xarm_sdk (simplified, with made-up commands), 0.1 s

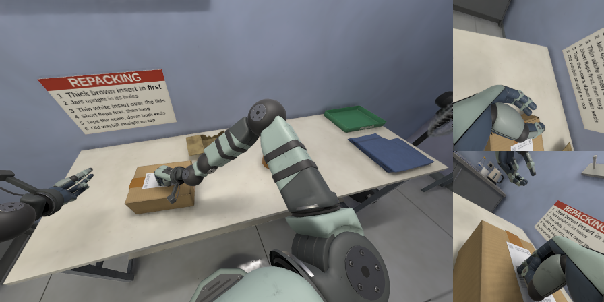R 546 31 115, 26 37 -89, 80 44 41, 0, tips 17 37 67, 16 33 101, 5 37 62, -8 34 56. L 584 204 253, 67 -72 -15, -39 -52 76, 23, tips 13 -22 105, 20 -57 105, 5 -57 106, -8 -34 55. Base. Head -30 46. Camera 123 -39 647, 60 -34 -72, -49 -87 0
right.set_servo_cartesian([545.6, 31.3, 114.6, 155.2, -10.7, 123.6])
right.set_gripper_position(0)
right.move_thumb(17.4, 37.1, 67.4)
right.move_index(15.8, 32.7, 101.4)
right.move_middle(5.2, 36.6, 62.4)
right.move_ring(-8.4, 33.8, 55.8)
left.set_servo_cartesian([583.8, 203.7, 253.2, 101.3, -39.1, 35.8])
left.set_gripper_position(238)
left.move_thumb(13.0, -21.7, 104.9)
left.move_index(20.0, -56.9, 105.2)
left.move_middle(5.3, -56.9, 105.5)
left.move_ring(-8.2, -34.0, 55.3)
base.move(0.0, 0.0, 0.0)
head.move(-29.6, 45.9)

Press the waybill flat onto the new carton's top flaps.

right.set_servo_cartesian([553.9, 56.5, 111.3, 155.5, -10.7, 123.6])
right.move_thumb(17.4, 37.2, 67.4)
right.move_index(14.8, 35.7, 102.8)
right.move_middle(5.5, 36.3, 63.0)
right.move_ring(-8.4, 33.9, 55.1)
left.set_servo_cartesian([584.5, 203.9, 252.9, 101.3, -39.1, 35.8])
left.set_gripper_position(237)
left.move_thumb(13.0, -21.8, 104.9)
left.move_index(20.1, -56.1, 105.2)
left.move_middle(5.5, -57.0, 105.3)
left.move_ring(-8.2, -34.0, 55.4)
base.move(0.3, 0.0, 0.0)
